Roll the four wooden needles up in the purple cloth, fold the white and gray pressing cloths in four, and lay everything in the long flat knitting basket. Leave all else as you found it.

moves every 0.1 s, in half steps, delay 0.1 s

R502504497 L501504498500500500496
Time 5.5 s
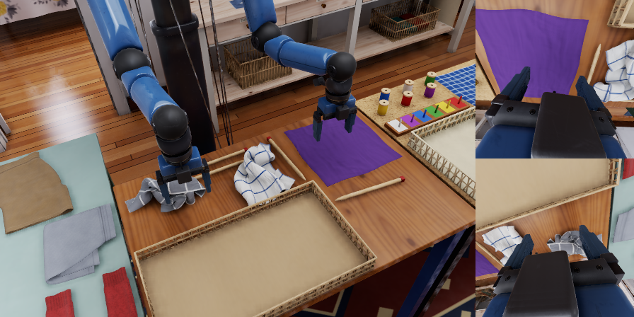C544 R453680407500600500404500471094e417628474 L556691469500600500404500471094e512642531

R504508505500492500500 L505506491500508500500
R508514523500478500500 L511508481500522500492
R508520535500468500500 L514510476500530500500
R508520537500466500500 L515510474500530500489
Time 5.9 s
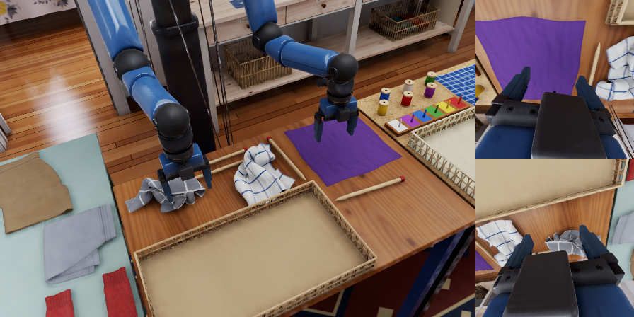C544 R454681412500600500410500457094e416631479 L558692467500600500401500484086e513641529

R508520537502466501500 L514512476500530500500
R509518536502466501500 L515510474500532500497
R509518536500466500500 L515510474500532500500
R508520537500468500500 L515510474500530500496
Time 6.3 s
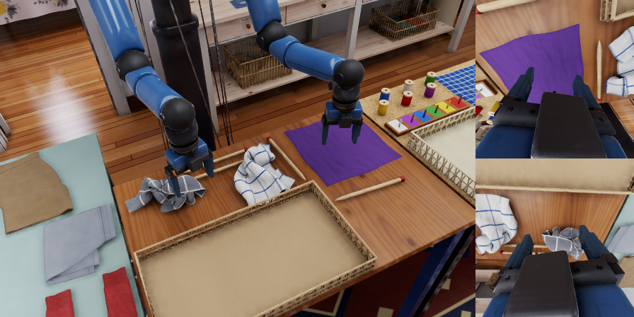C544 R455684421500600500424500435094e415636486 L561693462500600500400500508079e516639524

R508520537500468500500 L514512476500530500500
R509520536500466500500 L514510476500532500496
R508520537502466501500 L515512474500532500500
R508518537502466501497 L517512475500530500496
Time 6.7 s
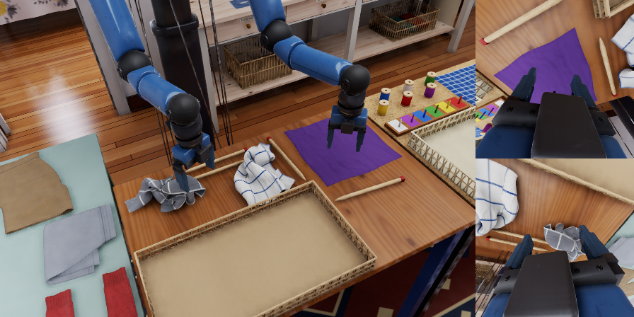C544 R457688430500600500443500418094e413639492 L564695457500600500405500532071e520636520

R508518535501468498500 L517510475500530500500
R508520537501468498500 L515510474500530500496
R508518537500466500500 L515512474500530500500
R508518537500466500500 L515512474500530500497
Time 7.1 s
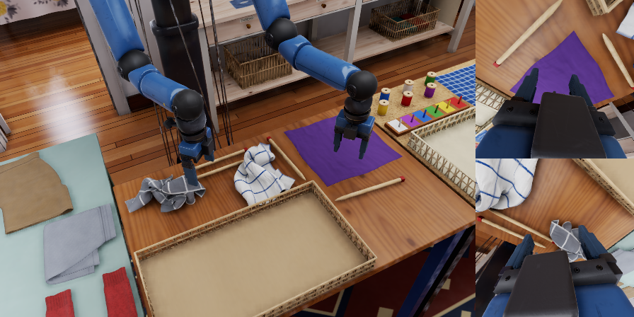C544 R458691439500600500466500406091e411642499 L567696452500600500415500553063e523633515

R508520537500468500500 L516510472498532499500
R508520537502468501500 L516512472498532499496
R508520537502466501500 L515512474501530498500
R509518536500466500500 L516512472501530498496
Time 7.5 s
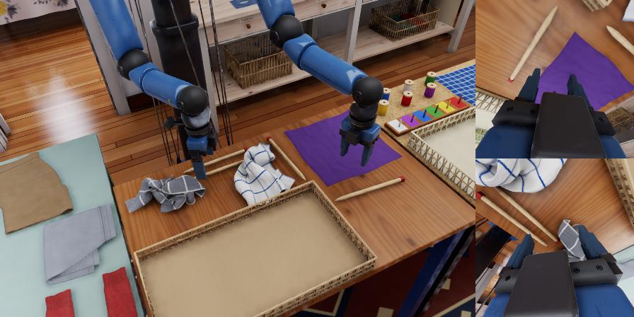C544 R460694448500600500491500400091e409643504 L570698447500600500431500572056e526628509

R508518537500468500500 L517514471500530500500
R508518537500468500500 L519514472500530500496
R508520537500466500500 L519512472500532500500
R508518537500466500500 L518514469500532500497
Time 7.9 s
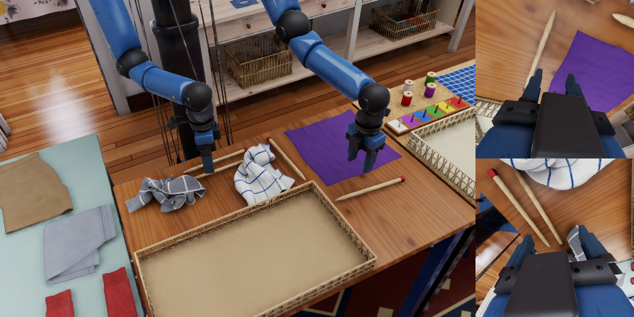C544 R462698457500600499517499402091e406645510 L573699442500600500450500587048e531622503

R506518538502468501500 L519514467500530500500
R508518537503468499500 L519516467498530499500
R507516527501476498500 L515514474498522499500
R504508509500490500500 L510512483500510500500
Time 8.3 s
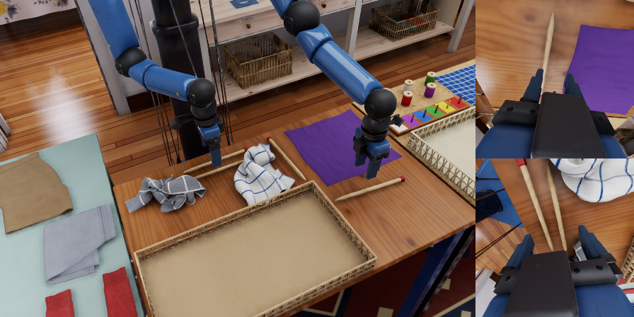C544 R463701465500600500539500408091e404646514 L575700438501600499470501595045e535613496

hold
hold
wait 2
L509512489
R502506497 L509514484
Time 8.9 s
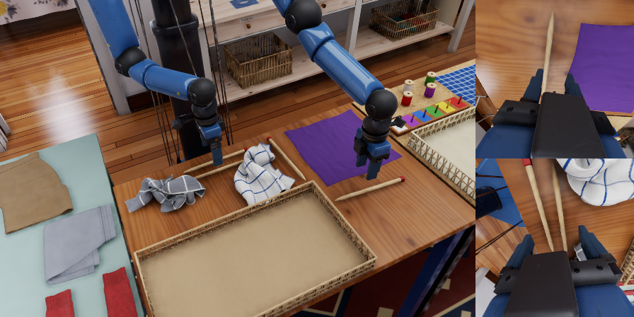C544 R463701465500600500540500408091e404646514 L575701438500600499471501596045e535612496

R503508495 L510516483
hold
hold
hold
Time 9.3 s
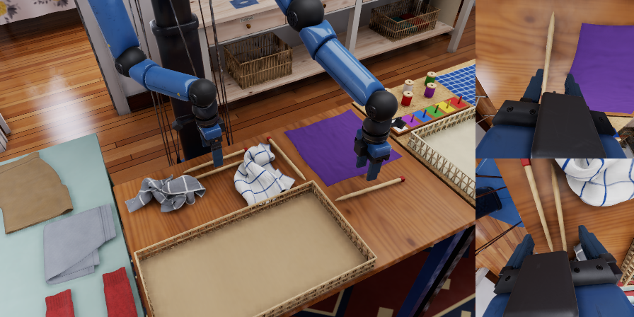C544 R463701464500600500540500408091e404646513 L576701437500600499471501596045e536609494

hold
hold
R501502498e487510515 L508510486e482552531
Re488520514 Le480568535
Re488526514 L506510490e479574536
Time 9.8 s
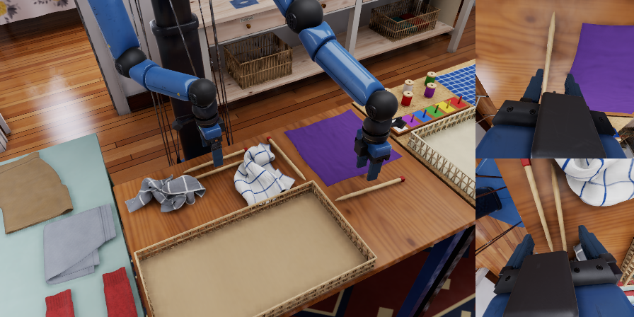C544 R463701465500600500540500408091e404648513 L576701437501600499471501596045e535613495

Re489530512 Le479578536
Re490536510 L505506491e480580535
Re492540509 L504506493502500501500e481580533
Re492542509 L504506493e483576529
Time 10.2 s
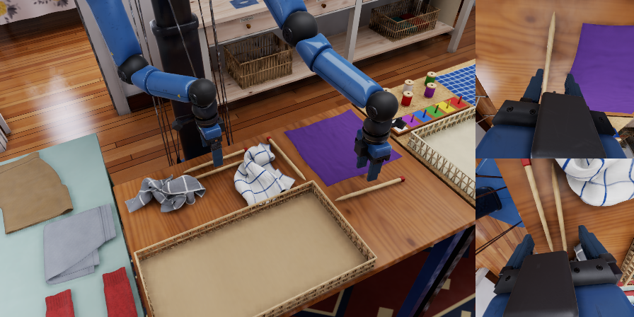C544 R463701465500600500540500408091e404655513 L576701437500600499471501596045e533625498

Re493540508 Le484572528
Re493536508 L504506493e488564525
Re493532508 L503506495e489556524
R501506498e493526508 Le490548522
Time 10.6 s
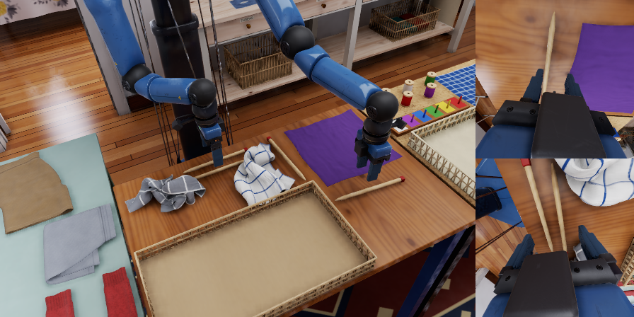C544 R463701465500600500540500408091e405662512 L576701437500600500471500596045e532635500

Re492518509
hold
hold
R503520502500500500493 L517524482500498500497
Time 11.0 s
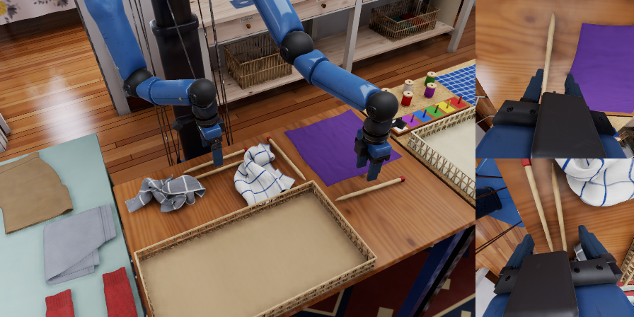C544 R463701465500600500540500408091e406664512 L576701437500600500471500596045e532637500

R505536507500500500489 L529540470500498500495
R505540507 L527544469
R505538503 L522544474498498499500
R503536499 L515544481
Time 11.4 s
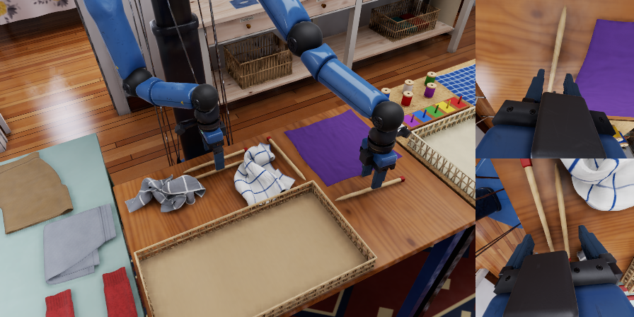C544 R464708466500600500540500408081e404664513 L580708433500600499469501595040e538625493

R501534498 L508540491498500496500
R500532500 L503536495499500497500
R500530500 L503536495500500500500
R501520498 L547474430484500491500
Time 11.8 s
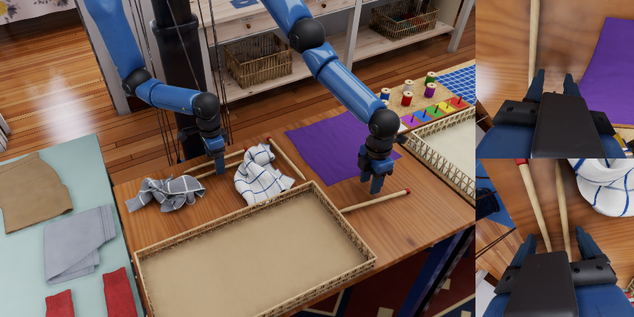C544 R464715467500600500540500408080e404664514 L579714434502600498469502595040e538624492

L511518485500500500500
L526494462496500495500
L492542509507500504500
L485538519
